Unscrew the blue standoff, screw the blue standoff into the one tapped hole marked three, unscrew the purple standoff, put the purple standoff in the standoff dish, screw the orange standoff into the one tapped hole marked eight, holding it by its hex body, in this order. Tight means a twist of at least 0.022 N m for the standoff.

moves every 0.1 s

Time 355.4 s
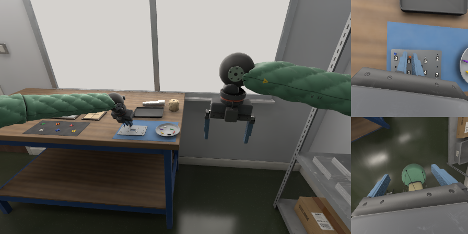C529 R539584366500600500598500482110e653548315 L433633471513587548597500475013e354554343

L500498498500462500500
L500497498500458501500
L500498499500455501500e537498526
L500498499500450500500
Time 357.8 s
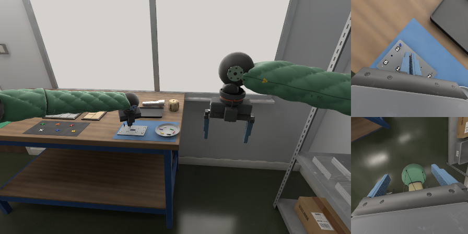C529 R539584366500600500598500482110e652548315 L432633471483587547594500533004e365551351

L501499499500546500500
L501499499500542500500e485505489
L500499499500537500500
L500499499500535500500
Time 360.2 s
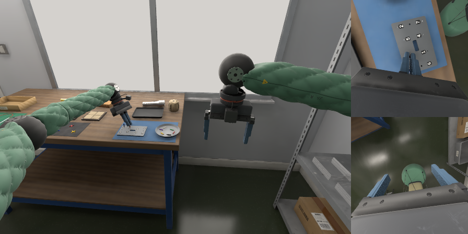C529 R539584365500600500598500482110e653548315 L433633470542587473446500416004e382576360

L502499499
hold
L501497499500490500500e503499501
L501497499500470500500
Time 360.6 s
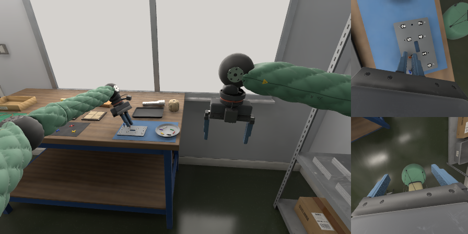C529 R539585365500600500598500482110e652548314 L433634470545587477455500411013e380576359

L499497499500455500500e461502478
L499498499500449500500e458497474
L501495500501450500500e466480480
L501497501501453500500e476473486
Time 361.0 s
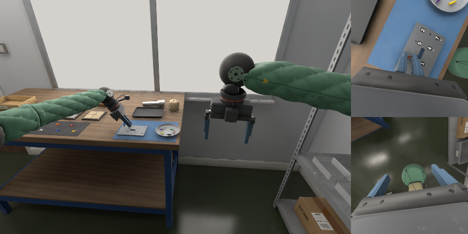C529 R539584365500600500598500482110e653548315 L434633470548587512525500403013e361570348

R502499500 L501497501500458500500
L500498500500462499500e491486493
L499499499501463499500
L499497499501465500500
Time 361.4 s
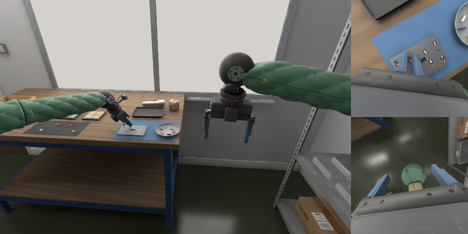C529 R539584366500600500598500482110e653548315 L433633471534586537573500431013e353561342

L500497499500466500500
L501497499500466500500e513485511
L501498499500466500500e516482512
Re498499502 L500497499500465500500
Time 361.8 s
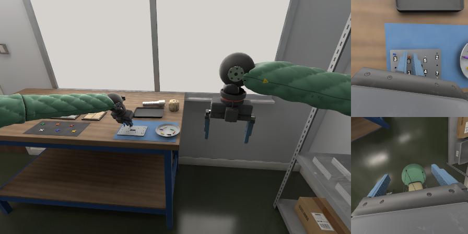C529 R539584366500600500598500482110e653547315 L433633471513586549597500474013e354553343

L499498498500464500500
L500497498500460500500
L499499498500457501500e534501525
L500498499500452501500e543498529
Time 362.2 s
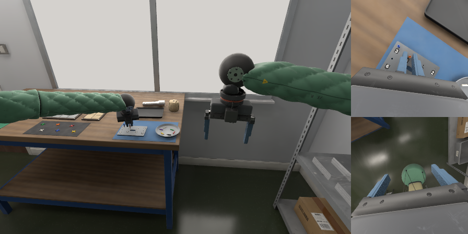C529 R539584366500600500598500482110e653547315 L432634471483586547594500533013e362551349

L501497499500447500500
L501497498500443500500e555508533
L500497497500443500500e558509532
L500498496500443500500
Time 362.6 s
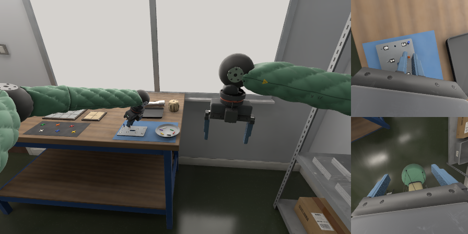C529 R539585366500600500598500482110e652547315 L431634471454587520539499592013e380551360

L501498496499444500500e559521526
L501498497499444500500e561522524
R500498498 L502498497500445501487
L502498497500460501500
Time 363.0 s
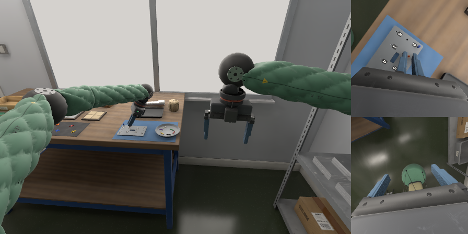C529 R538584365500600500598500482110e652547314 L432634470454587480461500592012e399557368

L501499496500482500500
hold
hold
L500498499500517500500
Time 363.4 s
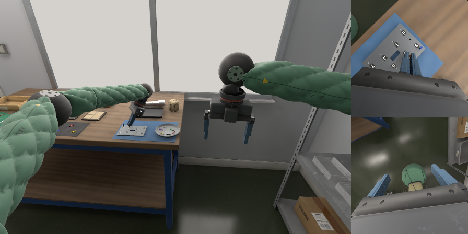C529 R538584365500600500598500482110e652547314 L432634470456587477454500589004e402559369

L500498500500539500500e487493497
L500498500500553500500
L500498500500556500500e467488487
L500499500499557500500
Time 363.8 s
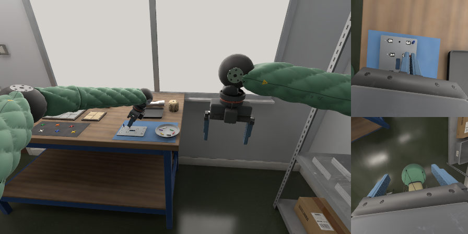C529 R538585365500600500598500482110e652547315 L432634470451586511520500598004e387553363

L500498500499557500500e462497482
L501498500499557500500e461498479
L501498500500556500500
L502498499500553499500e467504480
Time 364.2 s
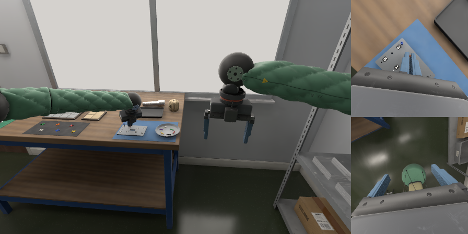C529 R539584365500600500598500482110e652547315 L432633471479586546591500542004e368549353

L501498499500549499500e475502484
L501498499500544500500
L501498499500540500500e489508493
L501498499500535500500
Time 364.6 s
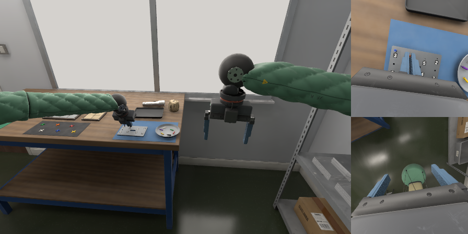C529 R539584366500600500598500482110e653547315 L433634471510587549598500480004e357550345

L501499499500534500500
L500499499500534500500
R501499499 L500498499500534500500
Re497504503 L501498499500533500500e506530506
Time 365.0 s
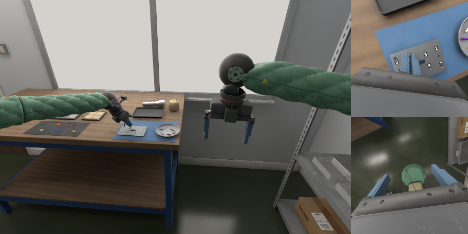C529 R539584366500600500598500482110e653547315 L433633471532587538577500436004e353556342

L501498499500534500500e510540508
L501499499500537500500e516547511
L501498498501538500500e523547515
L502499498500540500500e533545519
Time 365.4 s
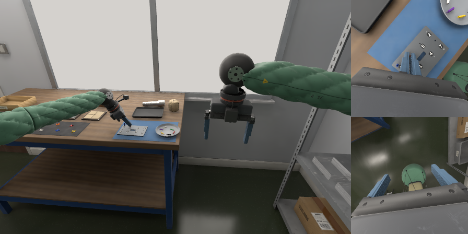C529 R539584366500600500598500482110e653547315 L433633471547587516532500405004e356572344

L501499498500543500500
L502499497500546500500
L502499497500550500500
L501498498501549500500
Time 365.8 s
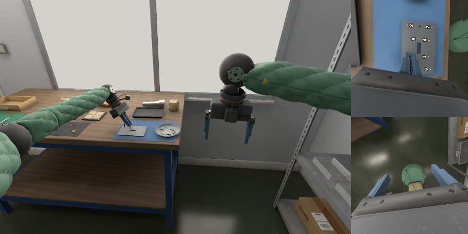C529 R539584366500600500598500482110e653547315 L433634470547586481464500407004e373579355

L502498498501533500500e553495528
hold
L500498498
L501498498
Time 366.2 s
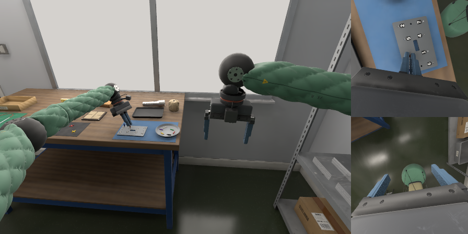C529 R539584365500600500598500481110e653547315 L433634470543586473446501416004e382577360

L502498499500500501510
R500499499 L501498499500500500509
L501498498500500500500
hold
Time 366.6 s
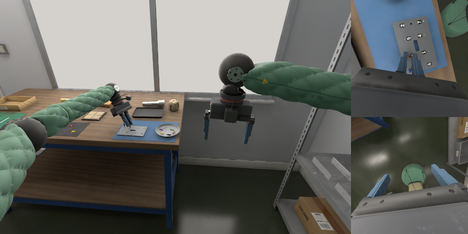C529 R539584365500600500598500482110e653547315 L433634470543586473446500416013e382577360

L501497499500498500500
R501498498 L500498499500481500500e492502496
L500499499500461501500
L498497499501452500500e458494478
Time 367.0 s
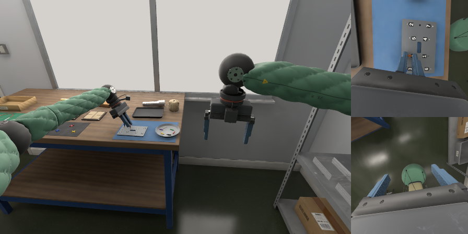C529 R539584365500600500598500482110e652547314 L433634470547587486472500404013e372577354

R500498498 L501496500501452499500e464478480
L501496500500452500500e471474483
R502500500 L502497500500456500500e481472488
L501498500501461500500e490473494
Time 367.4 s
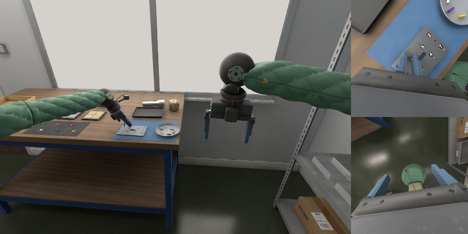C529 R539584366500600500598500482110e653547315 L434633471544587522545500411013e357565345

L499497500501463499500
Re496503504 L497498499500465499500e499485499
R500499498 L499499499500466500500
L501497499500467500500
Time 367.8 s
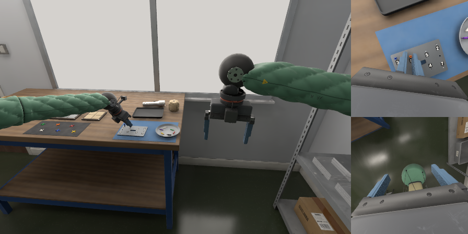C529 R539585366500600500598500482110e653547315 L433634471530587540579500439013e353556342

L502498499500466500500e514488511
L500497499500465500500
L500497499500466500500
L500498498500463500500e525493519
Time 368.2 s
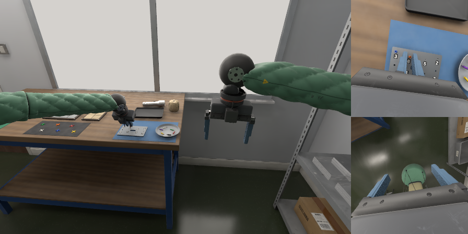C529 R539584366500600500598500482110e653547315 L433634471505587550600500491013e356551345

L500498498500460501500
L500497499500456501500
L499499498500450500500e544500529
L500499498500446500500
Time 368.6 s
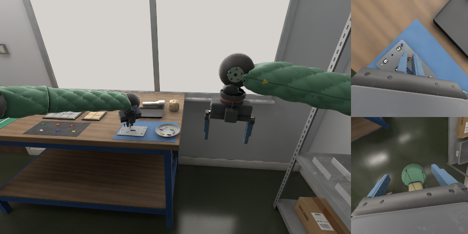C529 R539584366500600500598500482110e653547315 L432634471472587542583499556013e368547353

L500497498500443501500e558506533
L500498497500442501500
L500498496500444500500e559517529
L501499496499443500500e561522526
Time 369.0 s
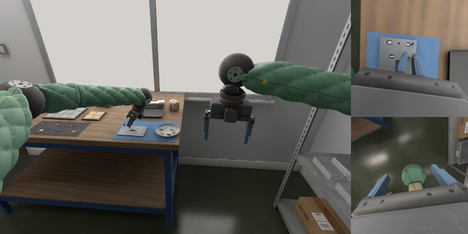C529 R539584365500600500598500482110e652547315 L431633471451587507513500599013e387549363

R500498498 L502497497500443500500e560525523
L502497496500447500487
L501498496500466500500
L500499497
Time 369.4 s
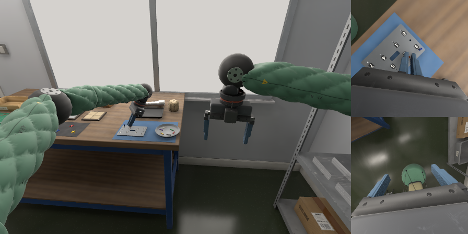C529 R538585365500600500598500482110e652547314 L432634470456587477454501589005e402557369

hold
L500498499500504501500
L500498499500523501500
L500498500500544500500e481491494
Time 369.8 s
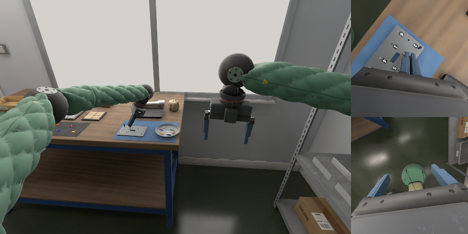C529 R538585365500600500598500482110e652547314 L431634470451586487475500597004e400556368

L500498500500555499500
L500498500499557500500e466490486
L500498500499557500500e463492483
L501498500500558500500
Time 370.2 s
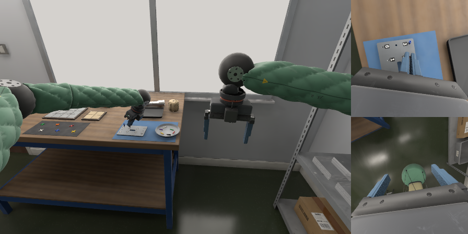C529 R538584365500600500598500482110e652547315 L432634471458586527554500584004e382548361

L501498500500557499500e460500479
L501499499499557500500
L501499499499552500500e470503481
L502498499500547500500e478500485
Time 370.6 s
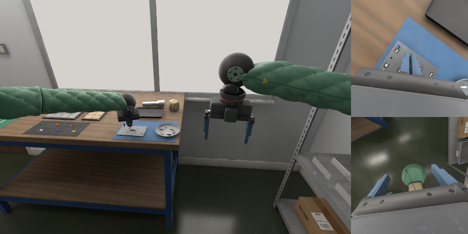C529 R539584365500600500598500482110e653547315 L432634471485587548596500529004e364547350

L501498499500543500500
L501499499500538500500
R501499499 L501499499500535499500e493513496
L501499499500534500500
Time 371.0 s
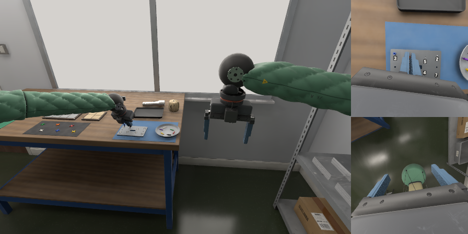C529 R539584366500600500598500482110e653547315 L433634471514587548596500472004e356549344

L500499499500533500500
L500499499500532500500
L501499499501533500500e504534506
Re497504503 L502498499501535500500e509546507
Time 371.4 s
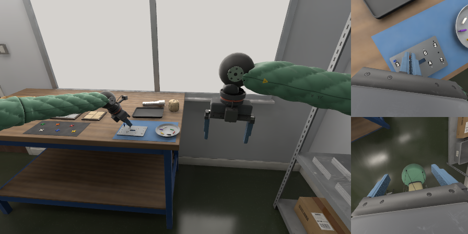C529 R539584366500600500598500482110e653547315 L433633471537587533566500425004e353557343

L501498499500537500500e516550511
L501499498500539500500e525549516
L501499497500541499500e534541521
L501499498500544500500
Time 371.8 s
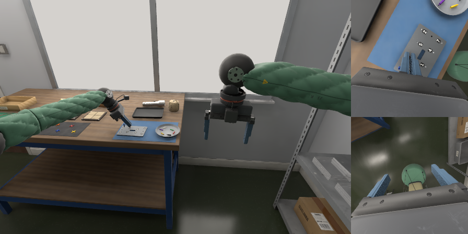C529 R539585366500600500598500482110e653547315 L433634470550586506513499401004e360576346

L501499498500547500500
L502499498501548500500
L501498498501546500500
L501498499501529500500
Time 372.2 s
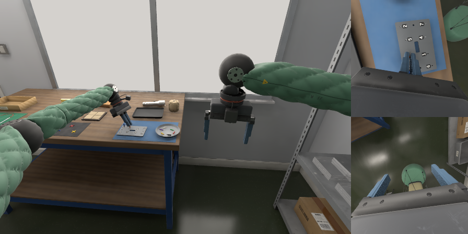C529 R539585366500600500598500482110e653547315 L433634470545586476453500411004e379578359

hold
L500498498
L501498498
L502498499500500501510
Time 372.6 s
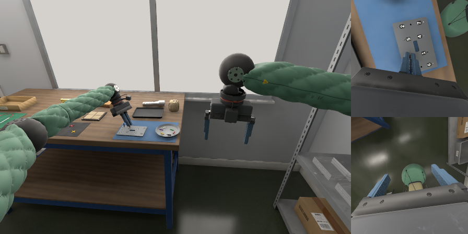C529 R539584365500600500598500481110e653547315 L433634470543586473446500416004e382578360

L502498499500500501509
hold
hold
L500497498500495500500e508499503
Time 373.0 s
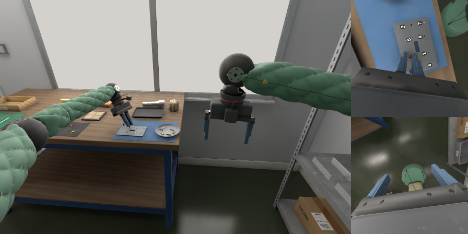C529 R539585365500600500598500482110e653547314 L433634470542587473446500416013e382578360

L500498498500477500500e484497492
L500498499501458500500
L499497500501449500500e457499475
L501496500501449500500e465481480
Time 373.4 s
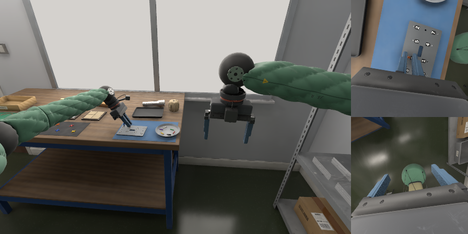C529 R539584365500600500598500481110e653547315 L434634470549587501503500400013e366576351

R502499499 L501496501500451500500e474464485
L501497500500457499500e485464492
L500498500501461499500e491473495
L498499499501463500500
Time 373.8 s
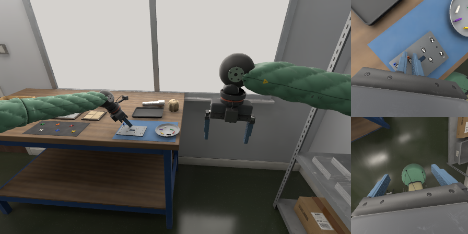C529 R539584366500600500598500482110e653548315 L433634471540587531561500421013e354560344

L498497499500466500500
L500498499500466500500e508484506
L501497499500467500500
L501496499500466500500
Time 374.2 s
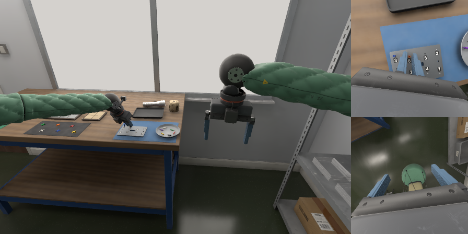C529 R539585366500600500598500482110e653548315 L433634471520587546592500460013e354552343

L500498499500465500500e519489514
R500499499 L500498499500465500500
L500498499500462500500
L500498498500458501500e533496523
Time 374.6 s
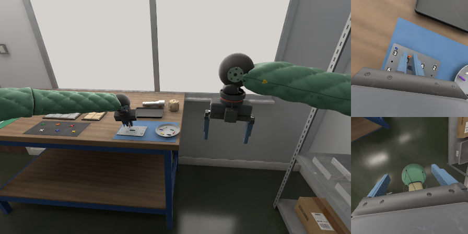C529 R539584366500600500598500482110e653547315 L432634471494587550599500512013e360547347

L500498498500454501500
L500497498500448500500e548501531
L500498498500445500500
L501498497500442501500e558509531
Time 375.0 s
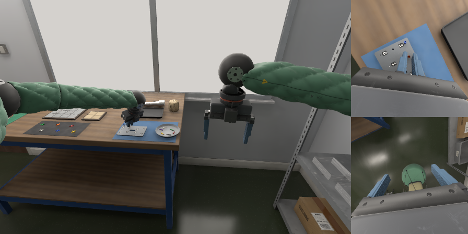C529 R539584366500600500598500482110e652547315 L432634471462587532563500577013e375546357

R501499499 L500499497500443501500
L501498497500443500500e560518527
L500499496500443500500
L502496497500444500500
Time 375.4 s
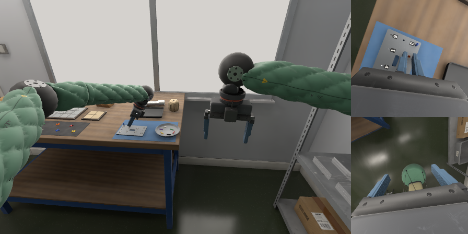C529 R538584365500600500598500481110e652547315 L431633470451587492484500599013e395550366

L502498496499454500487e549528515
L501499497500475500500
hold
hold
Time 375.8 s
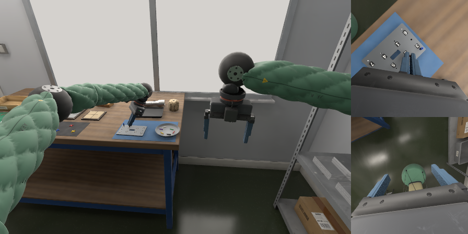C529 R538584365500600500598500482110e652547315 L432633470456587477453500588004e403555369

L500498498500511500500
L500498499500533500500
L500498500500550501500e477488492
L500498500499556500500
